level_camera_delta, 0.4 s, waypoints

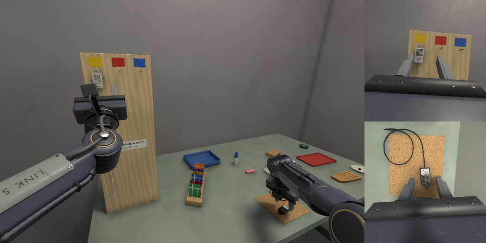R 428 519 542, 35 91 20, 49 0 -87, 46. L -228 38 463, -32 -47 82, 93 0 37, 50. Base. Camera 1353, 0 29 96, 100 0 0

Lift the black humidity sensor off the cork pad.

R496532497500500500500 L500500500 B500500500
